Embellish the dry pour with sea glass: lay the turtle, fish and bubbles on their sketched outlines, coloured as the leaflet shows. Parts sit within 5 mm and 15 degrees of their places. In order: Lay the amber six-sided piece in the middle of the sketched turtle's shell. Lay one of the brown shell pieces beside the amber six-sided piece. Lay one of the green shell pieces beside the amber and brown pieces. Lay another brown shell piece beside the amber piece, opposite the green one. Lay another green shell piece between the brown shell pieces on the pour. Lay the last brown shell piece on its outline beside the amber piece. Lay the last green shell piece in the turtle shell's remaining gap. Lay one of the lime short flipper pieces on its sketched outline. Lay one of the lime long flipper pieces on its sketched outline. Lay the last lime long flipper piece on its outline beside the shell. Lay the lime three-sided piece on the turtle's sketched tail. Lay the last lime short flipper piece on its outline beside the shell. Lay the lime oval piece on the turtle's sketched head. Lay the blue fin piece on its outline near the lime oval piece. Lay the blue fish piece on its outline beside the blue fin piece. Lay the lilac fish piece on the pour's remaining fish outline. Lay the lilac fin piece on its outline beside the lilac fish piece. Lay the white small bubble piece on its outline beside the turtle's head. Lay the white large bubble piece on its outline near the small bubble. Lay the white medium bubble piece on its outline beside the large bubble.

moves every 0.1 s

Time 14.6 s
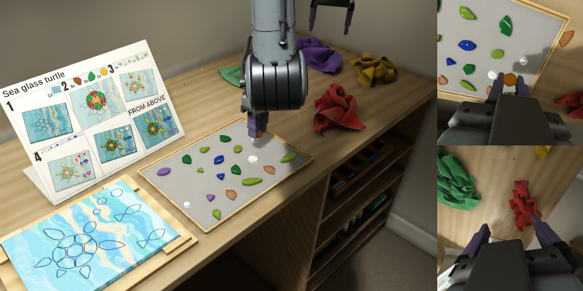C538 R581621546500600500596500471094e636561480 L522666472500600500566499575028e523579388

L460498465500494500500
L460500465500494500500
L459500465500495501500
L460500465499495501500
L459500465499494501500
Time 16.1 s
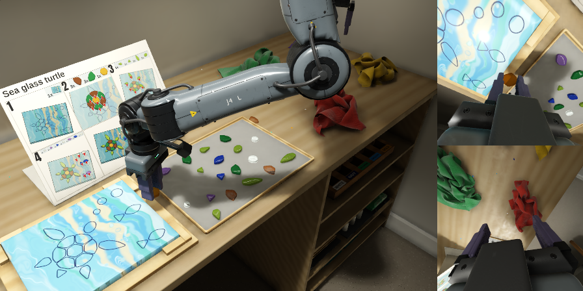C538 R581621546500600500596500471094e636561480 L458666411500600500538500592028e539581403

L460500465500495500500
L459500464500494500500
L460500464499494500500
L460501465499494501500
L461503466500494501500
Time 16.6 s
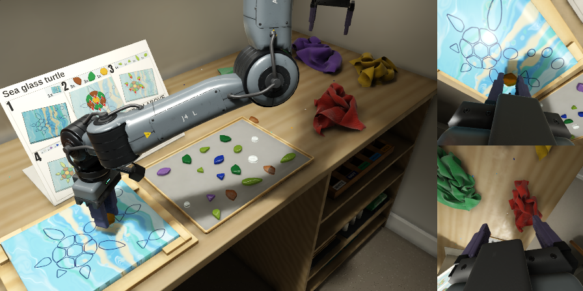C538 R581621546500600500596500471094e636561480 L438666393500600500529500596028e517584402

L464504468500495500500
L472504475499496500500
L481503483499497500500
L492502492500498500500
L497500497
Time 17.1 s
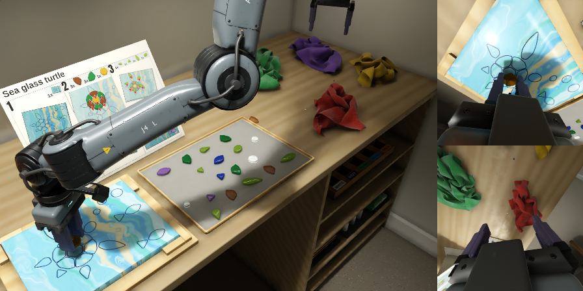C538 R581621546500600500596500471094e636561480 L423668379500600500521500598028e502581396

hold
hold
L499505500
L499511500
L499511500
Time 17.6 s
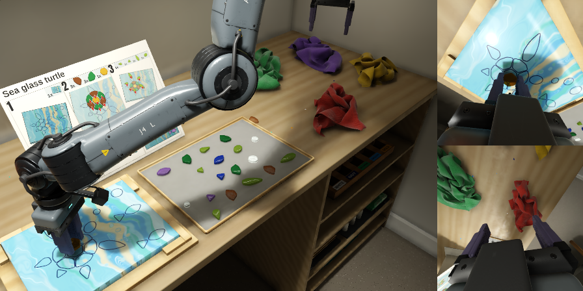C538 R581621546500600500596500471094e636561481 L423670378500600500521500598028e501581395

L500510500500500501510
L501506500500500501507
L501502500
hold
hold
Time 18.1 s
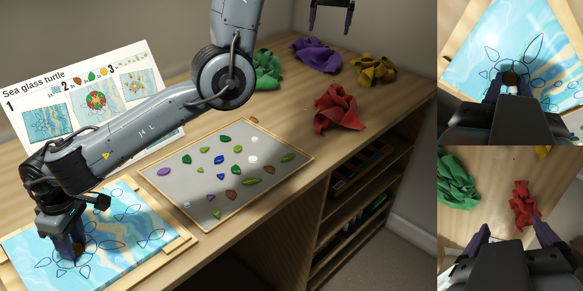C538 R581621546500600500596500471094e636561481 L423673378500600500521500598035e500581394

hold
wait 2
L500494500
L502487502500501500500
L509483511500508500500
L518484522500515499515
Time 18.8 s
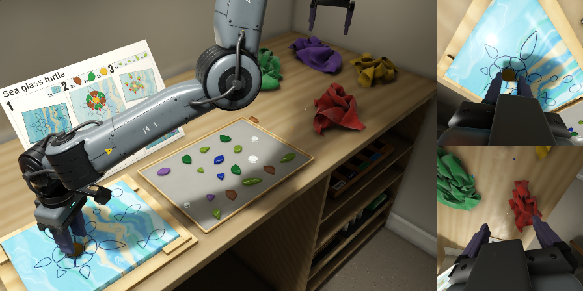C538 R581621546500600500596500471094e636561481 L424668380499600500526500597035e504582396

L526490531500518499500
L529496535500518500500
L531500537500518500500
L530500537500518500500
L530500537500518500500
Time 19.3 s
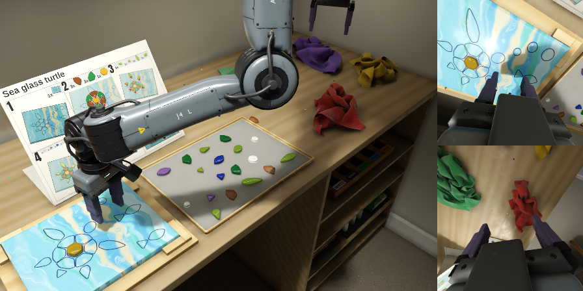C538 R581621546500600500596500471094e636561481 L439665400499600499557501582050e520583399

L530501537500518499500
L530501537501518499500
L530500537501518500500
L531500536500518500500
L530501536500518500500
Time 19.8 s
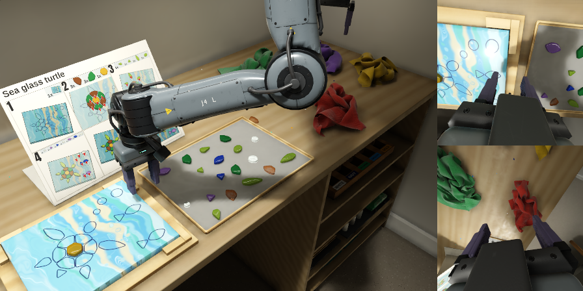C538 R581621546500600500596500471094e636561481 L456665420500600499582501558050e532580394

L529500537501518500500
L529500536501518500500
L530500536500518500500
L530500537500518499500
L530500537500517499500
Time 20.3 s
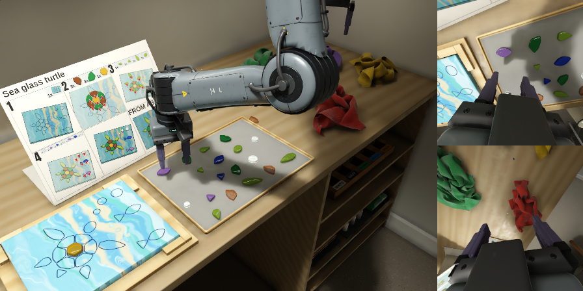C538 R581621546500600500596500471094e636561481 L470665439500600499596501529050e530577386

L530500537501517500500
L530500536501518500500
L529500536500518500500
L529500537500518500500
L530500537500518500500
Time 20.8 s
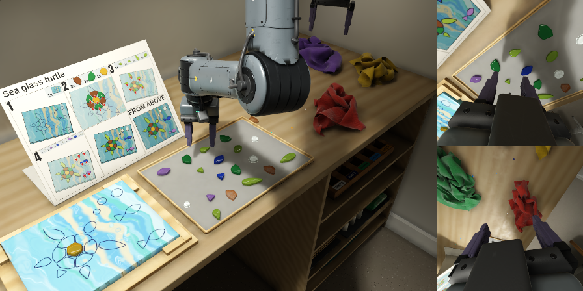C538 R581621546500600500596500471094e636561481 L487665462499600500600501492050e518579385

L530500536500518499500
L530500536501518499500
L530500537501518500500
L529500537500518500500
L530501537500517499500
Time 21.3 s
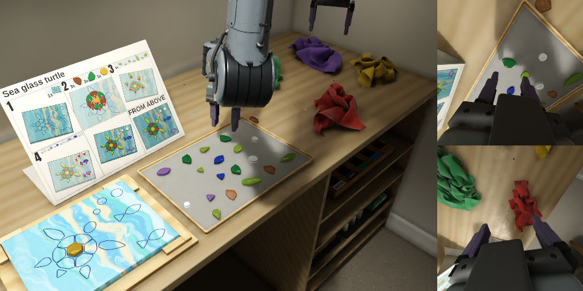C538 R581621546500600500596500471094e636561481 L503666483499600500591501458050e509583398

L531502537500517499500
L530505536500518500500
L529509536500518500500
L528513535500518500500
L527515533500517499500
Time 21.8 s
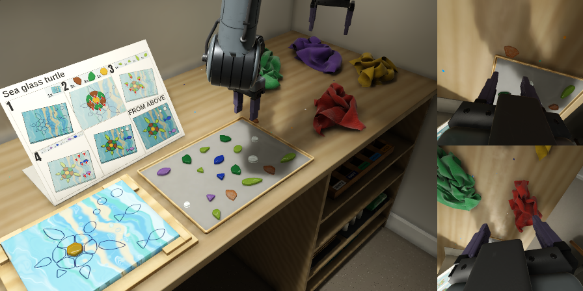C538 R581621546500600500596500471094e636561481 L518669501500600499574500433050e505585421

L521513526500514499500
L515509518501510500500
L507505508501505500500
L502501502
L500500500
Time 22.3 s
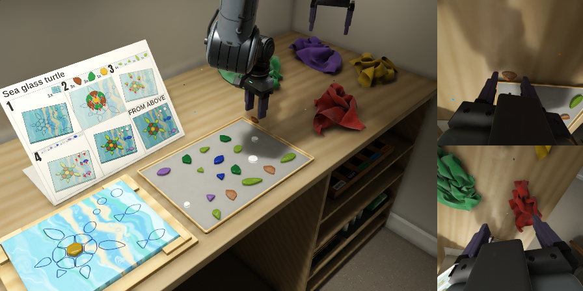C538 R581621546500600500596500471094e636561481 L526674512500600500560500420050e506584432

L500500500500500500500
L500501500
L500508501
L501515502
L501514502
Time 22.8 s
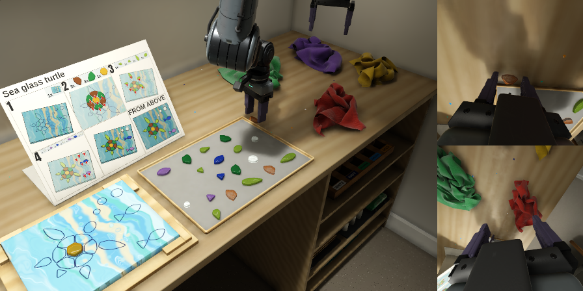C538 R581621546500600500596500471094e636561481 L526678512500600500560500420050e506584435

L501509501
L500505500
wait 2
L500500500500500500473
hold
L500501500
hold
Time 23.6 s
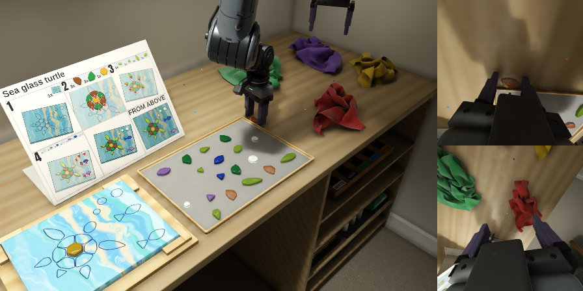C538 R581621546500600500596500471094e636561481 L526680513500600500560500420050e506583436

hold
hold
hold
hold
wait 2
L500493500
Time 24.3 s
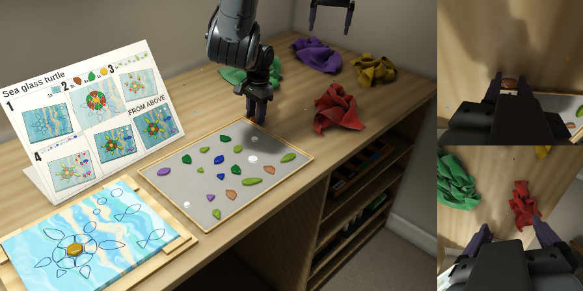C538 R581621546500600500596500471094e636561481 L526680513500600500560500420036e506583436

L500485499
L497476495500501500500
L492470488500502500500
L482473476500503500500
L473482465499503500500
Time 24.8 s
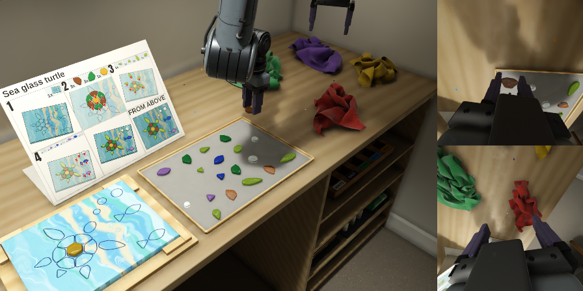C538 R581621546500600500596500471094e636561480 L521667505500600501557501418036e504585424

L468491459499503500500
L467498457500503500500
L467501456500503500500
L467501457499503500500
L468500457499503500500
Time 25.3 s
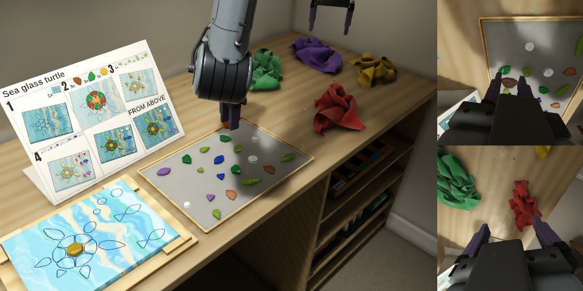C538 R581621546500600500596500471094e636561480 L503665481500600500552500415036e500582401

L468500458500503500500
L467500457500503500500
L467500457500503500500
L468500457500503500500
L468500457500503500500
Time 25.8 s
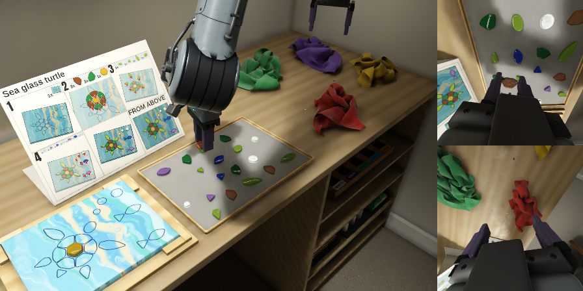C538 R581621546500600500596500471094e636561480 L488665459500600500547500412036e493574382

L468500458500503500500
L467501457500502500500
L467501457500503500500
L468500457500503500500e487475477
L468500458500503500500
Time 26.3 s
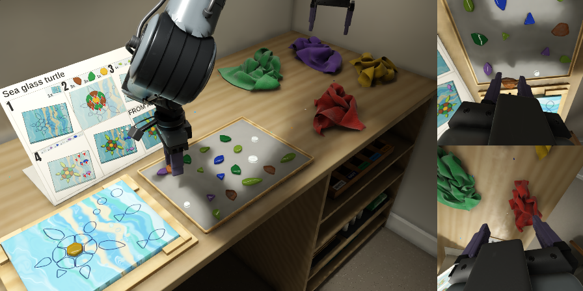C538 R581621546500600500596500471094e636561480 L470665435500600500542500409036e485560366

L468500457500503500500
L467499457500503500500
L468500457500503500500
L468500458500503500500
L468500457500503500500
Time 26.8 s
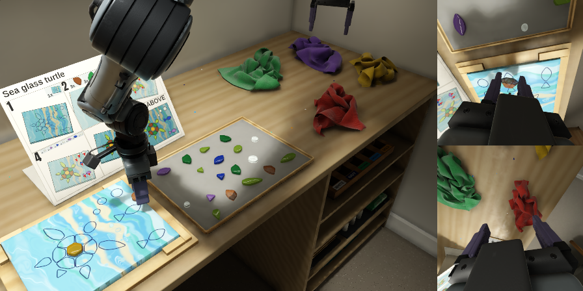C538 R581621546500600500596500471094e635561480 L452666408500600500536500407036e478546358

L467501458500502500500
L468502458499503500500
L469504459499503501500
L471505461500503501500
L478504470500502500500
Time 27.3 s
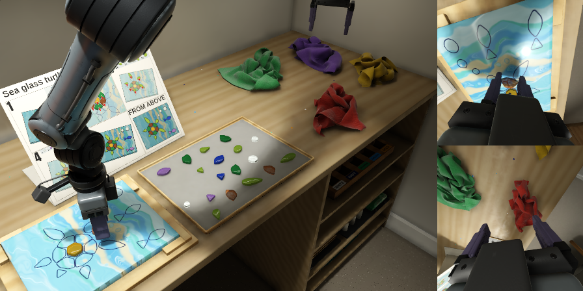C538 R581621546500600500596500471094e636561480 L437667387500600500532500405036e473540356

L484502480500501500500
L492501490
hold
hold
hold
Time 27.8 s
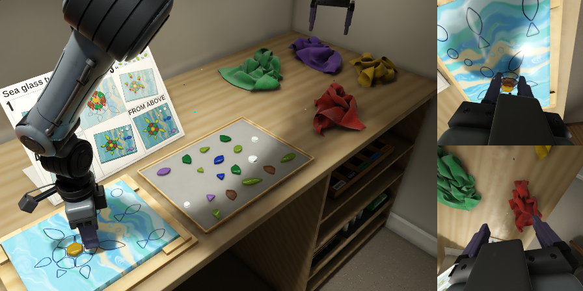C538 R581621546500600500596500471094e636561480 L433668381500600500531500405036e473540356

L500506500
L501512500500501500500
L502513502
L501510501500500500510
L499506500500500500507
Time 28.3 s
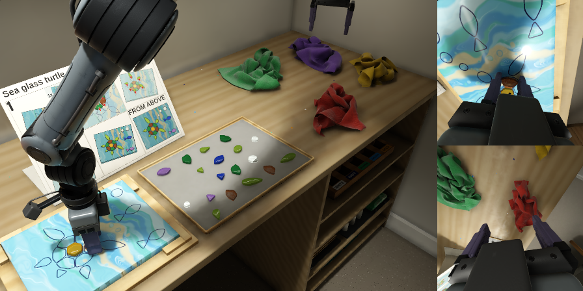C538 R581621546500600500596500471094e636561480 L433673382500600500530500405036e473544359

hold
L500501499
hold
hold
hold
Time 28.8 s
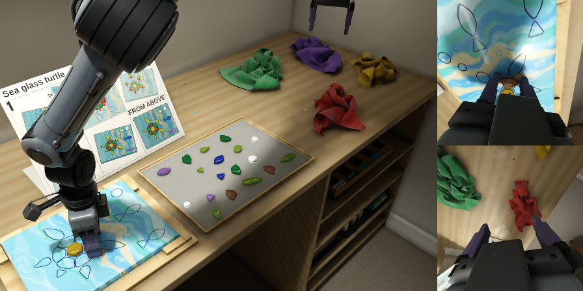C538 R581621546500600500596500471094e636561480 L433674381500600500530500405046e473545359

hold
hold
hold
L500493500
L502486502500498500500
L511483509500492500500
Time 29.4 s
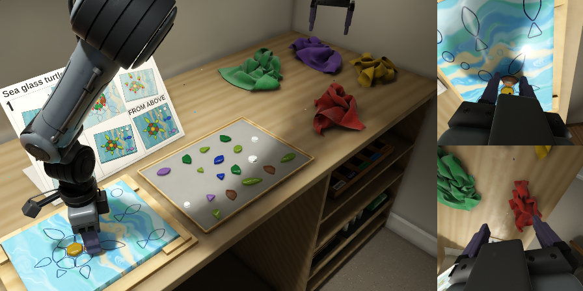C538 R581621546500600500596500471094e636561480 L433671382500600500530500405043e473542358

L522484518500486500493e507489488
L529489523500483500500
L531495525500482500500
L531499527500483500500
L531501527500483500500
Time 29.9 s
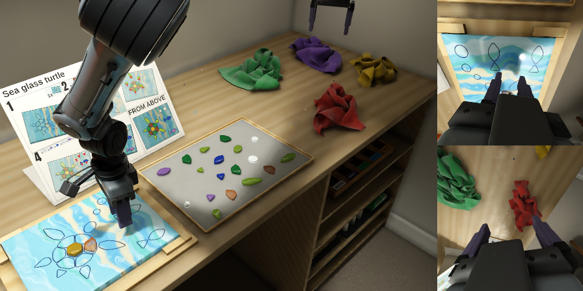C538 R581621546500600500596500471094e636561480 L448665395500600500559500419036e478540353

L531501526500482500500
L532500526500482499500
L531500526500483499500
L531500526500483500500
L532500526500483500500
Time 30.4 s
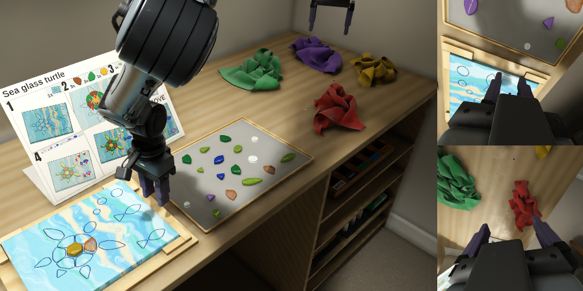C538 R581621546500600500596500471094e636561480 L463665408500600500580500440036e486547354

L532500526500483500500
L531500526500482500500
L531501526500482500500
L531501526500483500500e528519508
L531500527501483500500
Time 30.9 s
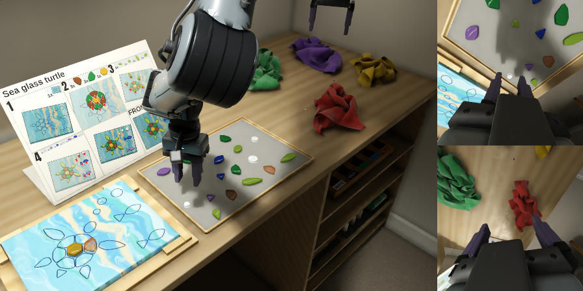C538 R581621546500600500596500471094e636561480 L482666425500600500597500474036e499557358

L532501527500483500500
L531503526500483500500
L531505526500482500500
L531508525500482500500
L530511525500483500500
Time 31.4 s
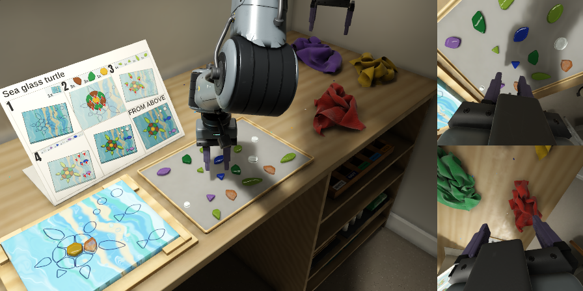C538 R581621546500600500596500471094e636561480 L499668440500600500600500508036e512566365

L529512524500484501500
L523510520500487501500
L517508514500490500500
L509504507
L503501502
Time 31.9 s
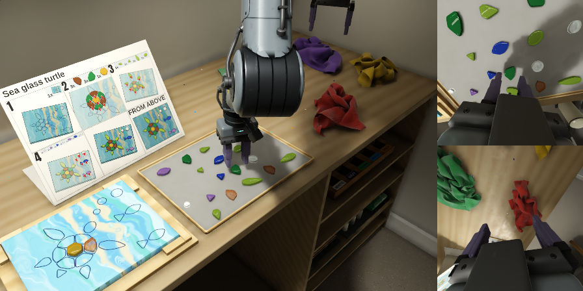C538 R581621546500600500596500471094e636561480 L510673449500600500596500529036e516571372

hold
hold
L499508501
L498515502
L498515502
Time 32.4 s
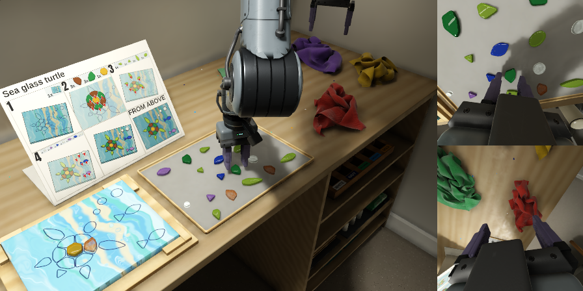C538 R581621546500600500596500471094e636561480 L509675449500600499596500529036e516573374

L499510501501499500473
L500506499
L501502499500500500500
hold
L500500500
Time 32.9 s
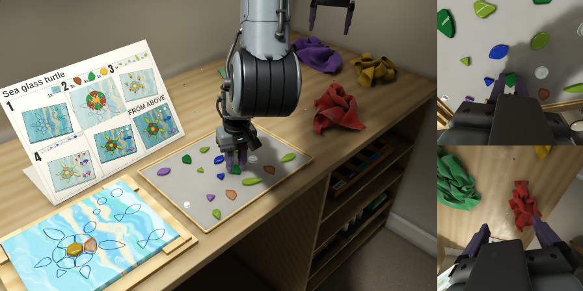C538 R581621546500600500596500471094e636561480 L509679450500600500596500530024e516573375

hold
hold
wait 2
L500493500
L499485499500501500500
L493477494500506501500
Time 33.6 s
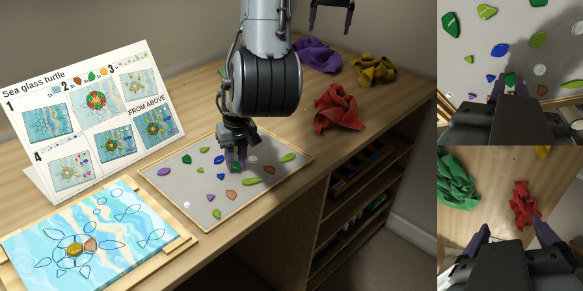C538 R581621546500600500596500471094e636561480 L509675449500600500596500528023e516572373

L486472488499510502500
L476476478499512503500
L468485470500513503500
L463493466500513502500
L462498465500513502500
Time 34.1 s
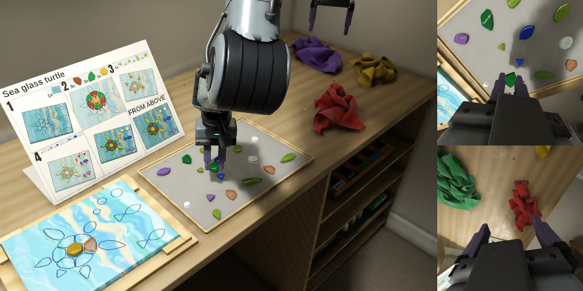C538 R581621546500600500596500471094e635561480 L495665436495600500600505507023e509563361

L462500466500513503500
L461500465500512503500
L462500465500512502500
L463500465500513502500
L462500466500513503500
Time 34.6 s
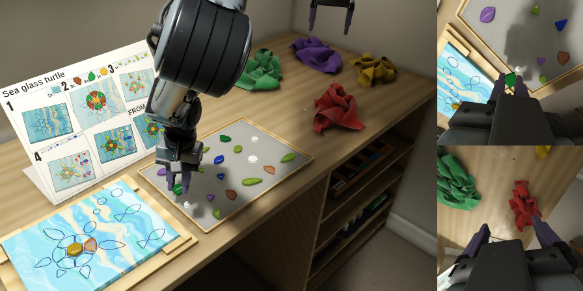C538 R581621546500600500596500471094e635561480 L473665415490600502597510480023e495550352

L463500465500513503500
L462500465501512502500
L462500466501512502500
L462500466501513503500
L463500466501513503500
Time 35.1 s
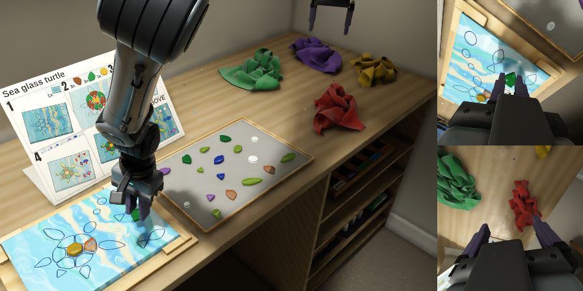C538 R581621546500600500596500471094e635561480 L452666395486599506589515457023e484537349

L463500466501513502500
L463501466502513502500
L463502466502512502500
L465503468501512502500
L473503475501510502500
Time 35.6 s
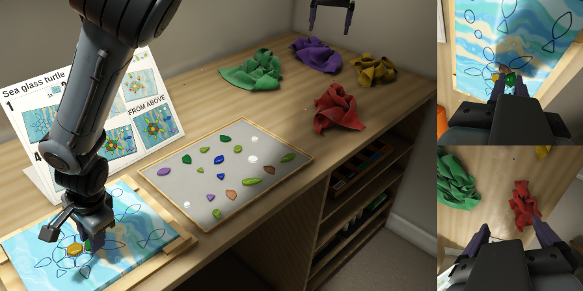C538 R581621546500600500596500471094e635561480 L434666377485598512577519439023e477533350

L482502483501507502500
L492501492
L498500498
L500500500
hold
L500501500
L500506500
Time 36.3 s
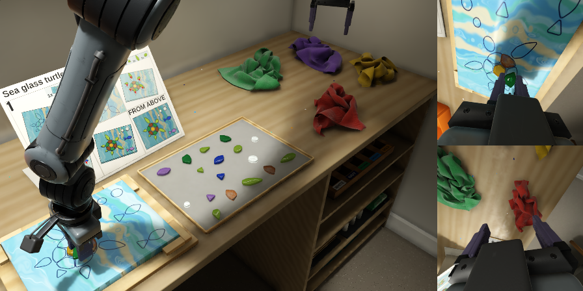C538 R581621546500600500596500471094e636561480 L429667373484598514572521434023e477534351

L501511500
L501512500
L500510501500501500510
L500506500500501500506
L500502500500500500500
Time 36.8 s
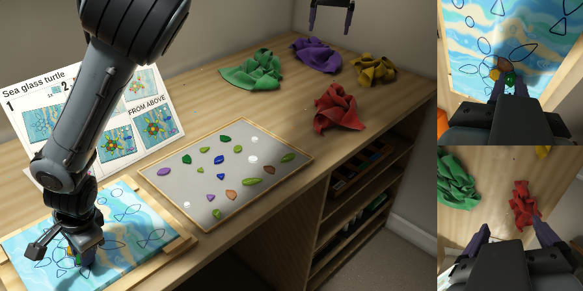C538 R581621546500600500596500471094e636561480 L430672373485598514572521434027e478539353

hold
L499500500
hold
hold
hold
hold
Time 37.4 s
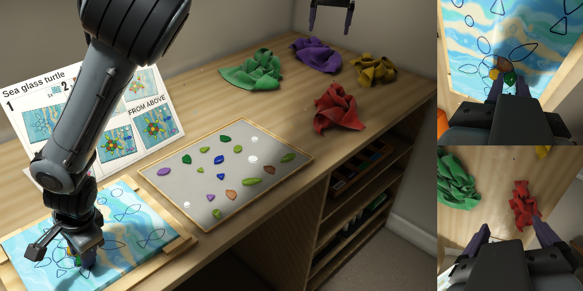C538 R581621546500600500596500471094e636561480 L430672373485598514572521434029e478540353

L501493500
L503487502500499500500
L513485508499493499500
L525486516498486498507
L533491521498483497500
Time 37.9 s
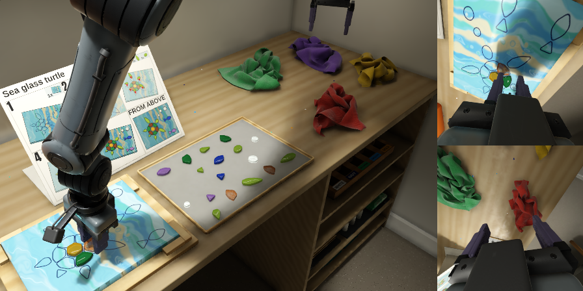C538 R581621546500600500596500471094e635561480 L437666378485598510581518445029e478532349

L536497523499483498500
L537500525499483498500
L538501525499483497500
L537500525499483497500
L538500524499483497500
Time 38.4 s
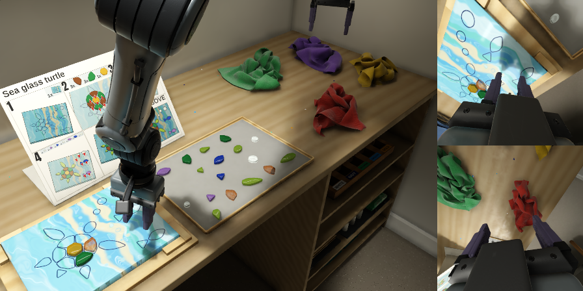C538 R581621546500600500596500471094e636561480 L457665392487599503596513474036e484534347

L539501524499483497500
L538501525500483497500
L538500526500484497500
L538500525500484497500
L538501525500483497500
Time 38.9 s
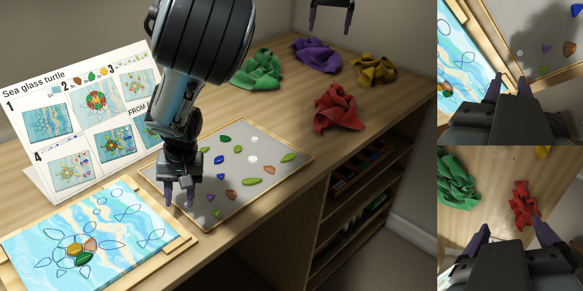C538 R581621546500600500596500471094e636561480 L478666406493600500600507506036e496543348

L538502525500483497500
L538505525500483497500
L538508525501483497500
L537511525501483497500
L535513523501484498500
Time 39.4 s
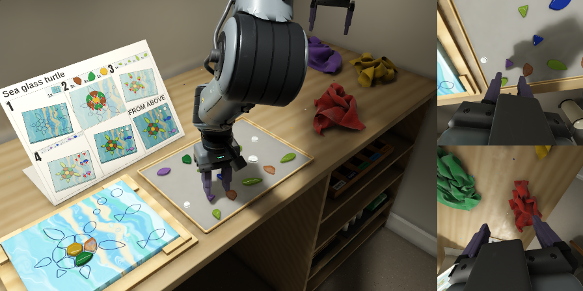C538 R581621546500600500596500471094e636561480 L499670421498600499592502538036e512555354

L528511519501487498500
L520508513501491499500
L509504507500495500500
L503502502
hold
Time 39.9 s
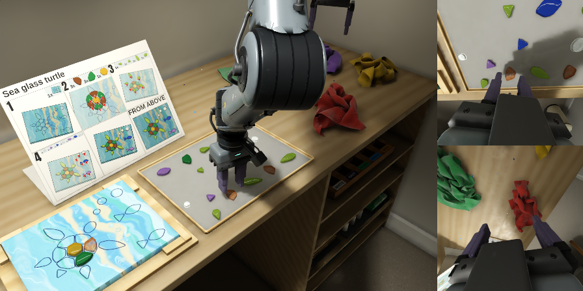C538 R581621546500600500596500471094e636561480 L506673426500600500587501549036e518560358

hold
L500507500
L500515500
L501514501
L500510500
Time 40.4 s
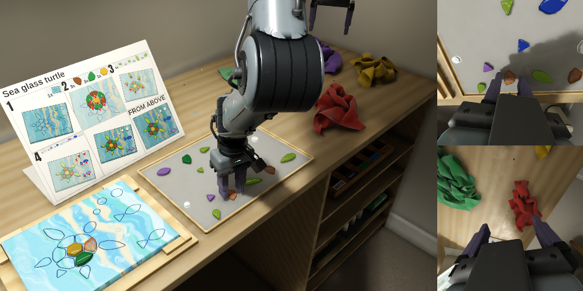C538 R581621546500600500596500471094e636561480 L506678426500600500587501549036e519562360

hold
hold
hold
L500501500500500500473
hold
hold
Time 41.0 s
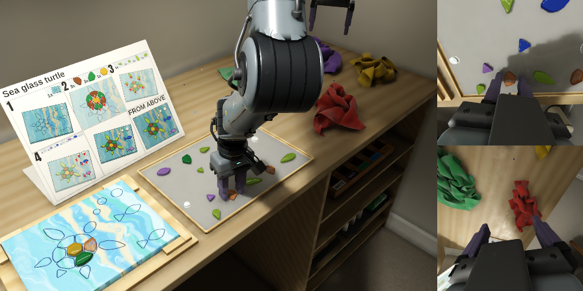C538 R581621546500600500596500471094e636561480 L506679426500600500587501549036e519563361

hold
hold
hold
hold
hold
L500493500
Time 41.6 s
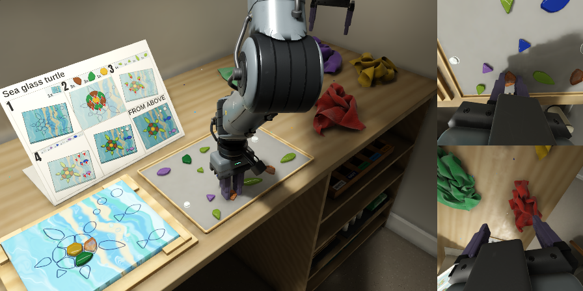C538 R581621546500600500596500471094e636561480 L506679426500600500587500549023e519563361

L499485499500501499500
L493477496501507498500
L484472493501514498500
L471476488501517498500
L461485484501517497500
